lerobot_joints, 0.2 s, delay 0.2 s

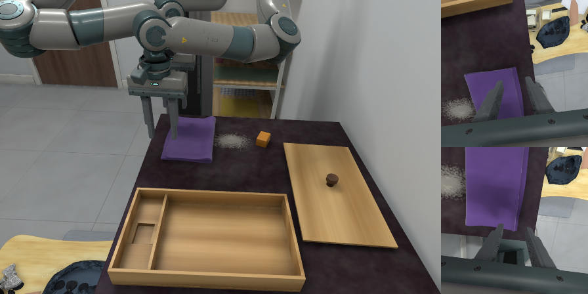R joints 63 31 -90 134 -116 96 -62, 379 -97 72, 0 0 -100, -28 -96 0, 48. L joints 60 -4 -74 83 58 -102 63, 539 -142 73, 0 0 -100, -27 -96 0, 48. Torso joints 789. Base. Camera 1153 -139 497, -77 19 -61, 21 98 4
{"right_j1.pos": 63.2, "right_j2.pos": 30.9, "right_j3.pos": -89.5, "right_j4.pos": 134.0, "right_j5.pos": -116.3, "right_j6.pos": 96.2, "right_j7.pos": -62.3, "right_grip.pos": 37, "left_j1.pos": 60.4, "left_j2.pos": -3.7, "left_j3.pos": -74.0, "left_j4.pos": 82.9, "left_j5.pos": 57.6, "left_j6.pos": -102.0, "left_j7.pos": 63.2, "left_grip.pos": 38, "t1.pos": 788.6, "forward.pos": 0.0, "left.pos": 0.0, "turn_left.pos": 0.0}

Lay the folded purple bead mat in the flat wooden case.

{"right_j1.pos": 63.1, "right_j2.pos": 31.5, "right_j3.pos": -89.3, "right_j4.pos": 134.3, "right_j5.pos": -116.1, "right_j6.pos": 95.8, "right_j7.pos": -62.7, "right_grip.pos": 37, "left_j1.pos": 60.6, "left_j2.pos": -4.3, "left_j3.pos": -74.3, "left_j4.pos": 82.4, "left_j5.pos": 57.4, "left_j6.pos": -102.4, "left_j7.pos": 63.3, "left_grip.pos": 38, "t1.pos": 788.5, "forward.pos": 0.0, "left.pos": 0.0, "turn_left.pos": 0.0}
